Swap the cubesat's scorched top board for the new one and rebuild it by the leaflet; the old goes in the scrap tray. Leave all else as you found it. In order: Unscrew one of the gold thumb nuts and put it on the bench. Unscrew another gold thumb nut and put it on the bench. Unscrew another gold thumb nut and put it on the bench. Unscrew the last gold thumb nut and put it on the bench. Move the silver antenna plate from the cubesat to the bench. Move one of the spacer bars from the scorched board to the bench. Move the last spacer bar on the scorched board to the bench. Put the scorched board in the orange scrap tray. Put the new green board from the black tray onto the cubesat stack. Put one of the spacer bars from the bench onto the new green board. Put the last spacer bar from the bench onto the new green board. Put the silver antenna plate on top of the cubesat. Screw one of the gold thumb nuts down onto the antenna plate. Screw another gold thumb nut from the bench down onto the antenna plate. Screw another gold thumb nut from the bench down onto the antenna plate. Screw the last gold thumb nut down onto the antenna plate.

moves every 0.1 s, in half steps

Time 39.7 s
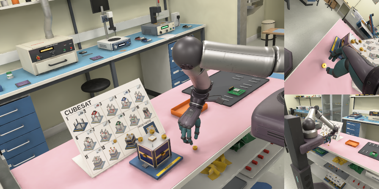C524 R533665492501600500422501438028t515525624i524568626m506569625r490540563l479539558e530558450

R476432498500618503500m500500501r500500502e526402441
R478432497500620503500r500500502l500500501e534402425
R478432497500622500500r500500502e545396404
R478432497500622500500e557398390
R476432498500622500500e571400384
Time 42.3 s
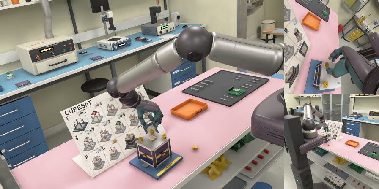C524 R491641490500600500593500538028t515526624i524568626m506569626r490540566l479539560e533548436

R502522503500544500500
R502528503500546500500
R503530500500532500500
R503526498500516500500
R503522498
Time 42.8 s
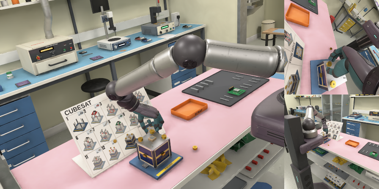C524 R491647491501600500599499514028t515526624i524568626m506569626r490540566l479539560e531555442

hold
R503506500
hold
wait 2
Rt500504501i500493500m500494500
hold
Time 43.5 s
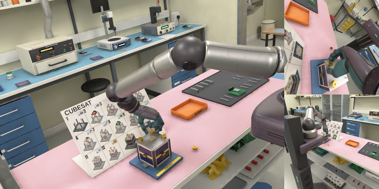C524 R491648491501600500599499514026t515526624i524567626m506568626r490540566l479539560e530556442

R503498500500498500500t500504500i500493499m500494499
Rt500506499i500493499m500494499
R503498500500496500500t500506500i500494500m500495500
R503498498500492503500i500499500m501500500
R503498498500484503500t500508497i499497498m500497498r500500499l500500499
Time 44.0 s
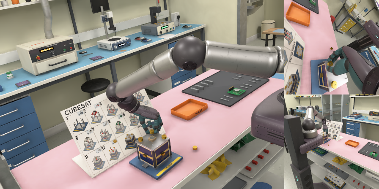C524 R491648491501600500599499516014t515531625i525559626m506561626r490540566l479539560e530556442

R503500498500472500500t501516494i498492497m500492496r500500497l501500497
R504500499500448500500t502522490i497487495m499488494
R504498499500424500500r500500497
R504496499500398500500t501515495i498491497m500492497r500500497l501500498
R504496499502378499500t500517494i498490496m500492497l500500498
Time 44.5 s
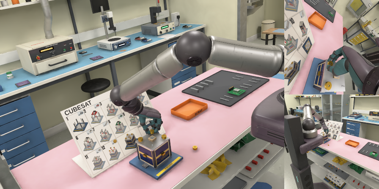C524 R491649490500600500584500555011t517533624i524559625m506560624r490540562l479539556e533549433

R504496499503364500500t500520493i498489496m500491497r500500497l500500498
R504496499501360502500t500523492i498488496m500490496r500500497l500500498
R504496499500358500500l500501498
R504496499500358500500r500501497l500501498
R504496499501358502500t500523491l500501498
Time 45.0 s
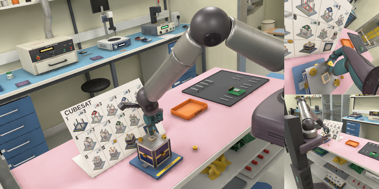C524 R491649490500600500496500600011t516533624i524558625m506559625r491540558l479540553e542533423

R506498501501358502500
R506498501501360502500r499501499l500501499
R506498501500360500500e518460621
R504496502498360501500
R504496502498358501500r500502499l500501499e518486647
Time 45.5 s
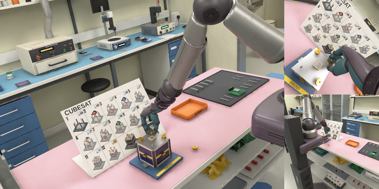C524 R492649490501600501412501547011t517533624i524558625m507559625r490541557l478541551e547524441

R504496502497358502500
R504496502498358501500e492532593
R502496503498358501500
R502498503497358500500
R502498503497360500500
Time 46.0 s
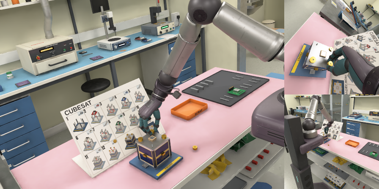C524 R491648490500600501416500446011t516532624i524558625m507559625r490543556l478542551e546529462

R502498503499360498500
R502498503500360500500
R502498503500358500500
R502498503499360498500
R501498502499360498500
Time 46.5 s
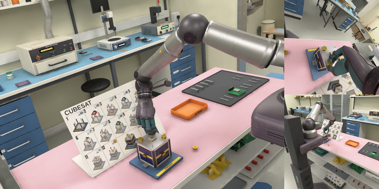C524 R492648490500600500505500400011t516533624i524558625m507559625r490543556l478542551e538546467

R501498502500360500500
R501498502500358500500
R501498502502358499500e466558421
R500498500502360499500e467550382
R502498499502360499500e471542352
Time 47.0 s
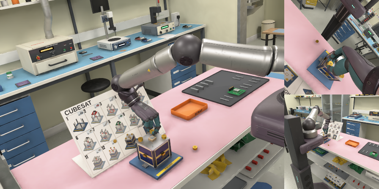C524 R491648491500600500589500454011t516533624i524558625m507560625r490543556l478542551e531559455

R500498497500360500500t499516495i498493497m499493497e484538329
R503500498500358500500t499518494i498492497m499492497e500544310
R503498498500366500500t499521492i498491496m499491496e516544315
R503496498502404499500t500523491i497489496
hold
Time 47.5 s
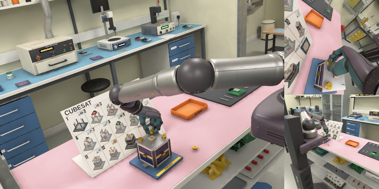C524 R491648490500600499588500548011t516533624i524559625m506559625r490543556l478542551e531567420

R503498500503482500500
Ri498487495
hold
hold
R503498500498504501500t500511497i498494498m500495498
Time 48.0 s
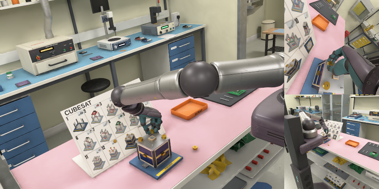C524 R491648490500600501584499555010t516533624i525558625m505559625r490543556l478542551e532567416

R503498500498506501500t501500500i499501500m500499500
R503498500500510500500t500498500i499503500m500502500
R502498499500516500500t500496500i500505500m500504500
R502498499500530500500t500494500i500509500m500508500r500499502l500499501
R503498500500548500500t500494500i499508500m501508500r500497503l501497503
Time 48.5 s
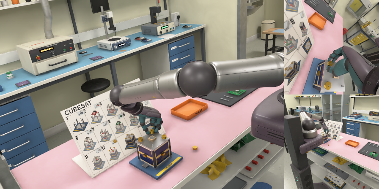C524 R491648490501600500589499546020t516529624i524564625m505563625r490543556l478542551e531568419

R504500502501582502500t500497500i499505500m501505500r500498506l500499504
R504500502500616500500t499499500i500501500r500499504l501498504
R504498502498638501500i500499500r500500503l501499506
R504496502498646501500r500500502
R504496502498648501500r500500502
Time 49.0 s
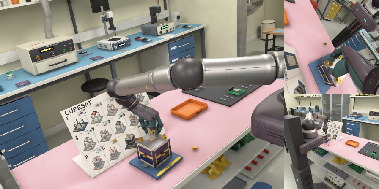C524 R491648491500600501595500468028t515525624i524568625m506568625r490540562l479539558e528571441

R504496499498648501500r500500502
R504496499498648501500r500500502
R504496499497648502500r500500502
R504498499497650502500r500500502
R502498499497650502500
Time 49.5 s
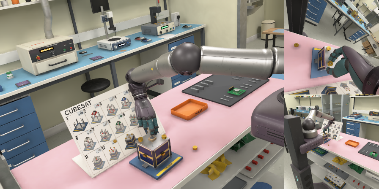C524 R492648491500600500514500401027t515525624i523568625m506568625r490540565l479539559e530562451

R504498499498650501500e512434463
R504498499500648500500
R506498498500648500500
R504498499501648502500
R506498498501648502500e525446404
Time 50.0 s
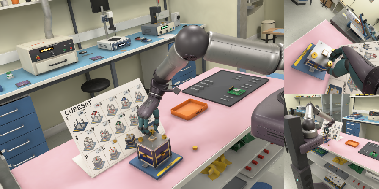C524 R491648490500600499418500443028t515525624i523568625m506568625r490540566l479539559e533547441

R507498500502648499500
R507498500502648499500e532464383
R506498498502644499500
R506498498503624500500
R504498499503598500500e532464459
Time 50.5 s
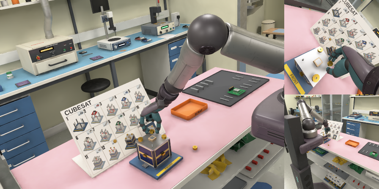C524 R492649490500600498410501544028t515525624i523568625m506568625r490540566l479539559e540538420

R503498500504574499500
R503500500503560498500
R499498498503554500500e531422604
R497496500503558500500t501500500e529432626
R496494498503564500500
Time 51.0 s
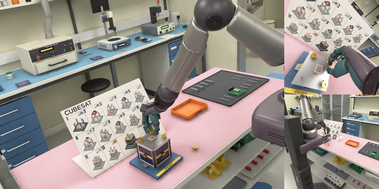C524 R492649491499600500443500582027t514526624i523568625m506568625r490540566l479539559e546525432

R499496498502570499500t502500500
R502496496500578500500t501500500e493506540
R503498498500600500500
R504498499500624500500
R504500499499640498500
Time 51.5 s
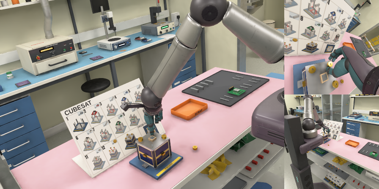C524 R491648491499600501506499600027t515526624i523568625m506568625r490540566l479539559e544527442

R503500498497646500500
R503500498497648500500e453590550
R503500500499648498500
R501500502499648498500
R501498502499636498500
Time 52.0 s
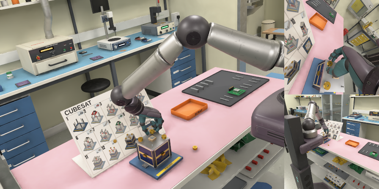C524 R491648490500600501591500541027t515526624i523568625m506568625r490540566l479539559e535545452

R502498503499592498500
R504498505500546500500
R504498502
hold
hold
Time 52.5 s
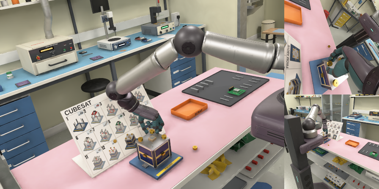C524 R491648490500600500600500501027t515526624i523568625m506568625r490540566l479539559e533552458

R502498503500500500500
hold
Rt500504500i500495500m500496500
R504500499
Rt500504500i500495500m500496500
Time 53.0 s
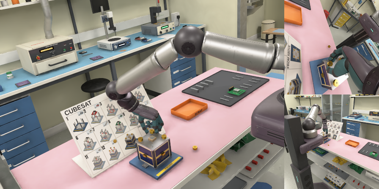C524 R491648491501600500600499501022t516528624i524564626m506565625r490540566l479539559e533552458

R504498499500498500500t499504500i500495500m500496500
R503498500i500495500m500496500
R503498500500496500500t500504500i500495500m500495500
R502498499500492500500t500500499i500498500m499500500
R502498499500482500500t501509497i499495498m500496498r500500499l500500499
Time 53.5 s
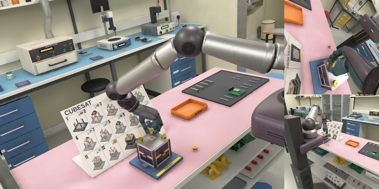C524 R491648491501600500600499503015t515531625i524560626m506561626r490540566l479539559e533552458

R502498499498468501500t502518494i498491496m500492496r500500497l500500498
R503498498500446503500t502524492i498488495m500489495l501500497
R503498498501422502500t502522492r500500497
R503498498501394502500r500500497l501501497e517438450
R504498499502374499500t501521492
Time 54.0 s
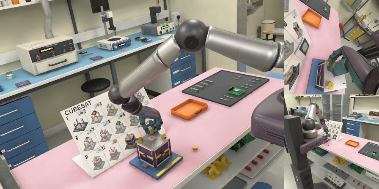C524 R491648490500600500589500545011t516533624i524559625m506561625r490540562l480539556e535544451

R504496499500362500500r500500497l500500498
R504496499502356499500r500500497l500500498
R504496499500354500500
R504496499502356499500e545432474
R506496501501362502500r499501498l500501498
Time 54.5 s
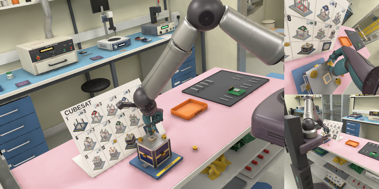C524 R491648490500600500506500600011t516533624i524558625m506560625r491540558l479540553e544527442

R506498501501370502500
R507500500500390500500
R509500498499412498500e482546379
R509500498499428498500t501523491i498491497r500502499l500501499e471578364
R507496500500432500500e468586387
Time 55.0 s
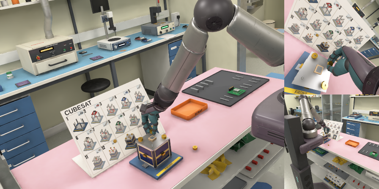C524 R492648490500600499433501574011t516533624i524559625m506561625r490541557l479541551e544529426

R506496501501420502500
R504498502501396502500t500520492i497487495m499489495
R504498505501374502500e460550557
R504498505500360503500
R504498505498356501500e464546605
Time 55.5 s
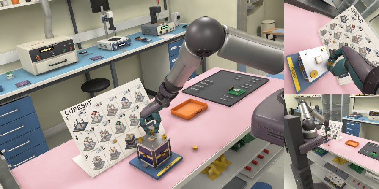C524 R492648490501600501400501506011t516533623i523559625m506561624r490543556l478542551e537542426

R504496505498356501500
R504498505498356501500i498489496m500490496
R504498505498356501500e477562590
R501498504498354501500
R501498504497354500500
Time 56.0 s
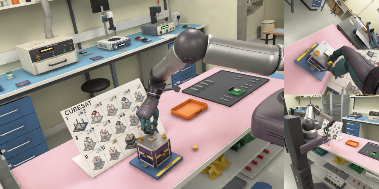C524 R492648490500600501447500415011t516533623i523559625m506560625r490543556l478542551e531553445

R501498504499356498500
R500498503500356500500
R501498502500356500500
R500498500500356500500
R500498500500356500500
